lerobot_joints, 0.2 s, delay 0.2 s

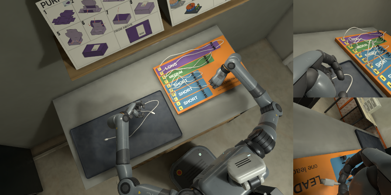R joints 5 54 8 99 96 -100 -101, 467 -393 57, 25 10 -96, -33 94 1, 0, tips 18 38 107, 24 49 108, 6 45 64, -14 43 56. L joints 57 52 -54 81 119 -59 8, 600 77 117, -54 -55 -64, -80 58 18, 11, tips 17 -27 107, 26 -65 109, 6 -44 75, -13 -40 67. Torso joints 649. Base. Camera 286 218 1508, 25 -14 -96, -63 -77 -5
{"right_j1.pos": 4.8, "right_j2.pos": 53.7, "right_j3.pos": 8.1, "right_j4.pos": 98.8, "right_j5.pos": 95.6, "right_j6.pos": -99.6, "right_j7.pos": -101.0, "right_grip.pos": 0, "right_thumb_x.pos": 17.7, "right_thumb_y.pos": 37.6, "right_thumb_z.pos": 107.1, "right_index_x.pos": 24.1, "right_index_y.pos": 48.8, "right_index_z.pos": 108.2, "right_middle_x.pos": 5.6, "right_middle_y.pos": 45.0, "right_middle_z.pos": 63.6, "right_ring_x.pos": -13.5, "right_ring_y.pos": 42.6, "right_ring_z.pos": 56.0, "left_j1.pos": 56.5, "left_j2.pos": 51.7, "left_j3.pos": -54.1, "left_j4.pos": 80.6, "left_j5.pos": 119.1, "left_j6.pos": -59.3, "left_j7.pos": 8.4, "left_grip.pos": 11, "left_thumb_x.pos": 17.2, "left_thumb_y.pos": -27.2, "left_thumb_z.pos": 107.4, "left_index_x.pos": 25.6, "left_index_y.pos": -65.1, "left_index_z.pos": 108.8, "left_middle_x.pos": 5.6, "left_middle_y.pos": -43.7, "left_middle_z.pos": 74.8, "left_ring_x.pos": -13.1, "left_ring_y.pos": -40.3, "left_ring_z.pos": 66.8, "t1.pos": 648.7, "forward.pos": 0.0, "left.pos": 0.0, "turn_left.pos": 0.0}

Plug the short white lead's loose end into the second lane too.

{"right_j1.pos": 10.7, "right_j2.pos": 57.9, "right_j3.pos": 5.5, "right_j4.pos": 95.9, "right_j5.pos": 99.6, "right_j6.pos": -100.0, "right_j7.pos": -98.8, "right_grip.pos": 0, "right_thumb_x.pos": 18.3, "right_thumb_y.pos": 44.1, "right_thumb_z.pos": 104.1, "right_index_x.pos": 23.2, "right_index_y.pos": 42.8, "right_index_z.pos": 104.4, "right_middle_x.pos": 5.6, "right_middle_y.pos": 45.0, "right_middle_z.pos": 63.6, "right_ring_x.pos": -13.4, "right_ring_y.pos": 42.6, "right_ring_z.pos": 55.9, "left_j1.pos": 56.5, "left_j2.pos": 51.7, "left_j3.pos": -54.1, "left_j4.pos": 80.6, "left_j5.pos": 119.1, "left_j6.pos": -59.3, "left_j7.pos": 8.4, "left_grip.pos": 11, "left_thumb_x.pos": 16.9, "left_thumb_y.pos": -26.6, "left_thumb_z.pos": 107.1, "left_index_x.pos": 25.8, "left_index_y.pos": -65.0, "left_index_z.pos": 108.8, "left_middle_x.pos": 5.6, "left_middle_y.pos": -43.5, "left_middle_z.pos": 74.6, "left_ring_x.pos": -13.1, "left_ring_y.pos": -40.3, "left_ring_z.pos": 66.9, "t1.pos": 648.6, "forward.pos": 0.0, "left.pos": 0.0, "turn_left.pos": 0.0}
